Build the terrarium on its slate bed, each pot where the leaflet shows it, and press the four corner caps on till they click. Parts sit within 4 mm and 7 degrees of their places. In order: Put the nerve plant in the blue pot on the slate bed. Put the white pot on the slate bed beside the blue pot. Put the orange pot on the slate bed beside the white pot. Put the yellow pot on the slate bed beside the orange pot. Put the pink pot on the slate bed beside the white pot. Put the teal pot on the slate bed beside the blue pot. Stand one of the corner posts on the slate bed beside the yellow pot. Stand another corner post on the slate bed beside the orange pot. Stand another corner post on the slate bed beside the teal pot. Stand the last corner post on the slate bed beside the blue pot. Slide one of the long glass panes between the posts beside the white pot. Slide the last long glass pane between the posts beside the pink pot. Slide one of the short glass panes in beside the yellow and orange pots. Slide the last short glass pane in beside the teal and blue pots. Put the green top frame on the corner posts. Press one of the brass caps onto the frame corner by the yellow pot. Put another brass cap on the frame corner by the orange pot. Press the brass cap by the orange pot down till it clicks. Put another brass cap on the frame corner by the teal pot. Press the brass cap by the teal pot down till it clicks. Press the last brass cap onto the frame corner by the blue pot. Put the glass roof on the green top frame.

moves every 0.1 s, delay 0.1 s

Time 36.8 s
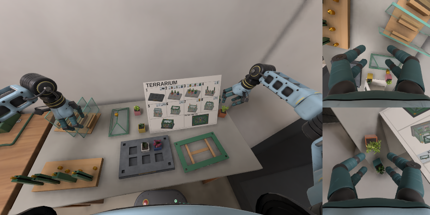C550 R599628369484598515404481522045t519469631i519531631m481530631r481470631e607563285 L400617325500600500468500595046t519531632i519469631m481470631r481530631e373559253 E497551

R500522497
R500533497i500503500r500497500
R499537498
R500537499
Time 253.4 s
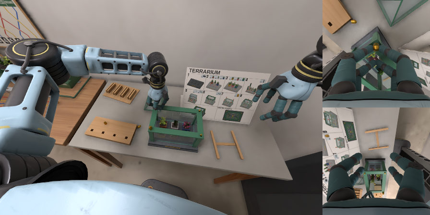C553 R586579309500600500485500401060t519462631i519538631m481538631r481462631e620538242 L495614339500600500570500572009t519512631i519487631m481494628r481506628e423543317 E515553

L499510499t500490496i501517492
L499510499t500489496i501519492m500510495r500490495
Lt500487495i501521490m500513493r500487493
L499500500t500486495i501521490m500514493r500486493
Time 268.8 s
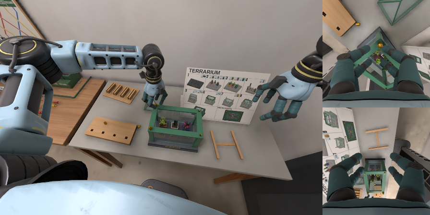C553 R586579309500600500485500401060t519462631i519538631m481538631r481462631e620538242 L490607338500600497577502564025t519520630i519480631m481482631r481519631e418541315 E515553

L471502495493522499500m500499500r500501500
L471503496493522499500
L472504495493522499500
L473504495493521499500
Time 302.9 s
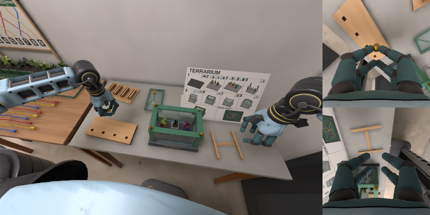C553 R582604296500600500486500401024t519480631i519520631m481520631r481481631e624546232 L439615332499600501575500567008t518512630i519488630m481495628r481505628e381552283 E515553

L569487497500509500500e538490550
L569488497500508499500
L569488497500508499500
L569488498500508499500
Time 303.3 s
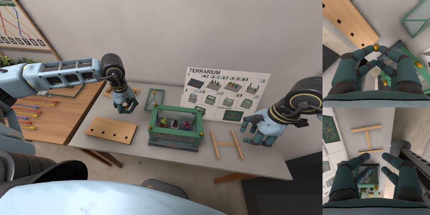C553 R582604296500600500486500401024t519480631i519520631m481520631r481481631e624546232 L463610332499600500581501559008t518512630i519488630m481495628r481505628e394549300 E515553

L569488498500508499500
L569488498500508499500
L568488497500508499500
L568488497500508499500
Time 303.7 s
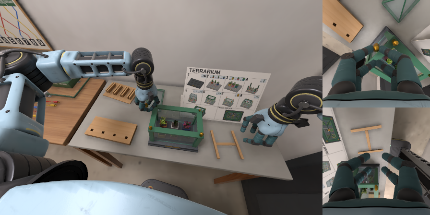C553 R582604296500600500486500401024t519480631i519520631m481520631r481481631e624546232 L486606331499600500586501551008t518512630i519488630m481495628r481505628e413546314 E515553

L568488497500508499500e563493515
L569488497501509498500e567494510
L569488498501509498500e567494504
L569490498501508498500
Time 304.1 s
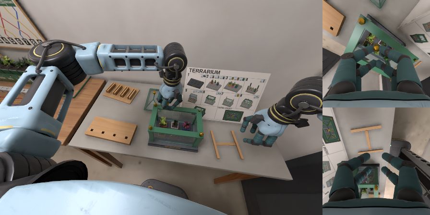C553 R582604296500600500486500401024t519480631i519520631m481520631r481481631e624546232 L507602331498600499590502543008t518512630i519488630m481495628r481505628e435544320 E515553

L568492498501508499500
L566501498501508499500
L561514498501507499500
L547525499501506498500
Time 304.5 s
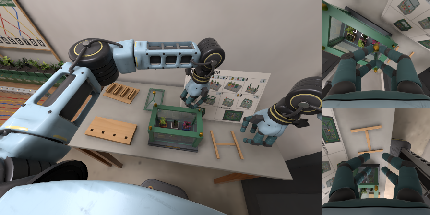C553 R582604296500600500486500401024t519480631i519520631m481520631r481481631e624546232 L531599330498600500594502534008t518512630i519488630m481495628r481505628e459544318 E515553

L527530499
L511525500
L501516501
R498499499 L499507501
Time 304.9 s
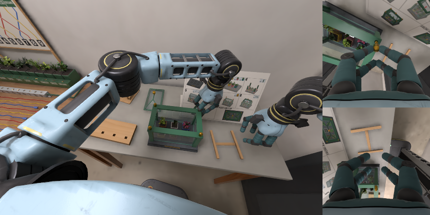C553 R581604296500600500486500401024t519480631i519520631m481520631r481481631e623546232 L547608330499600500596501527008t518512630i519488630m481495628r481505628e472549313 E515553

L498503500
hold
L499501499
hold
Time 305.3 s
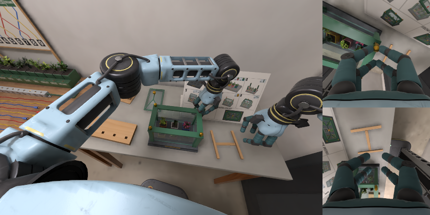C553 R582604296500600500486500401024t519480631i519520631m481520631r481481631e624546232 L547611330500600500596500527008t518512630i519488630m481495628r481505628e472550313 E515553

hold
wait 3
L498500499
L497500499
hold
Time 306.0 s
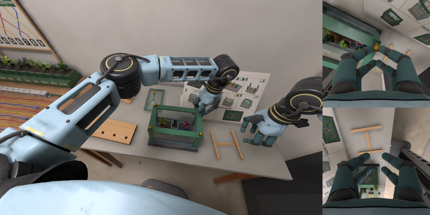C553 R582604296500600500486500401024t519480631i519520631m481520631r481481631e623546232 L547611330500600500596500527008t518512630i519488630m481495628r481505628e472550313 E515553

L497499499
hold
hold
hold
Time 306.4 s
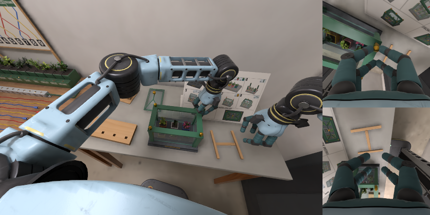C553 R582604296500600500486500401024t519480631i519520631m481520631r481481631e624546232 L547611330500600500596500527008t518512630i519488630m481495628r481505628e472550314 E515553

L498501499
L498503498
L498504498
L498503499
L498502499
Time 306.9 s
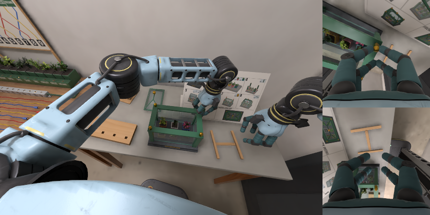C553 R582604296500600500486500401024t519480631i519520631m481520631r481481631e624546232 L547612330500600500596500527008t518512630i519488630m481495628r481505628e471550314 E515553

hold
L499501499
hold
hold
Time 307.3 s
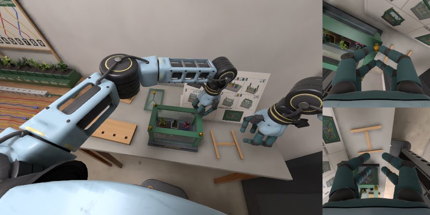C553 R582604296500600500486500401024t519480631i519520631m481520631r481481631e623546232 L547613330500600500596500527008t518512630i519488630m481495628r481505628e471551314 E515553

hold
hold
L498503499
L498507499
L498510499t500483492
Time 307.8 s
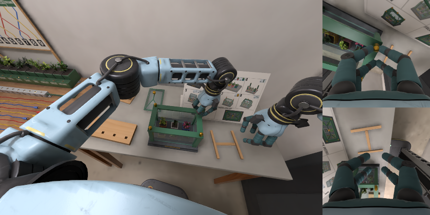C553 R582604296500600500486500401024t519480631i519520631m481520631r481481631e624546232 L547613330500600500596500527008t518512630i519488630m481495628r481505628e472551314 E515553

L498510499
L498509499
hold
Lt500481491i500530481m500522486r500478486
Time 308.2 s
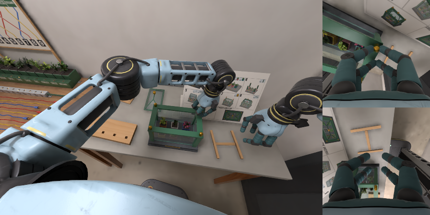C553 R582604296500600501486501401024t519480631i519520631m481520631r481481631e624546232 L547615330500600501596500527008t519512630i519489630m481495628r481505628e472552314 E515553

Lt500479490m500523485r500477485
hold
Lt500478489i500531481m500524484r500476484
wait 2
L498503499
L498499499
L498498499
L498497499
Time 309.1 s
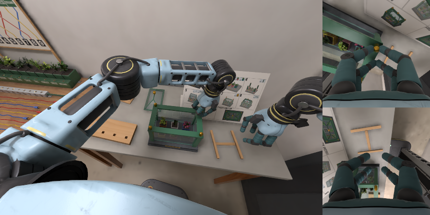C553 R582604296500600501486500401024t519480631i519520631m481520631r481481631e624546232 L547615330500600501596500527008t519512629i519489630m481495628r481505627e472552314 E515553

hold
hold
L498497499
Lt500480490m500523485r500477485
hold
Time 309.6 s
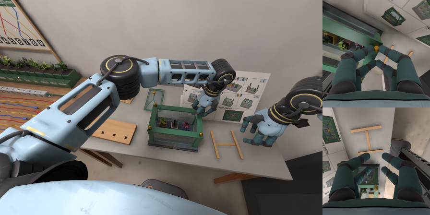C553 R581604296500600500486500401024t519480631i519520631m481520631r481481631e623546231 L546614330500600500596500527008t518512629i519488630m481495628r481505627e471552314 E515553

hold
L499497499
L499496499
hold
Li500531482m500522486r500478486
hold
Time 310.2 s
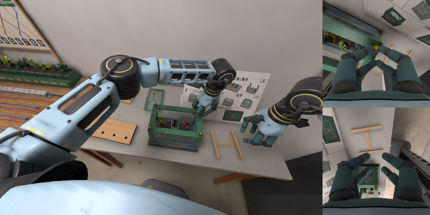C553 R582604296500600500486500401024t519480631i519520631m481520631r481481631e623546231 L546614330500600500596500527008t518512630i519488630m481495628r481505628e471551313 E515553

hold
L498499499t500490496i500517492m500512494r500488494
Lt500500499i500500499m500501500r500499500
L498488499t500502500i500498500m500498500r500502500
L497476500500501500500t500504500i500496500m500496500r500504500
L489469507500506500500t500511501i500490500m500487501r500512501
L478471516500513500500t500509501i500490500m500486502r500514502
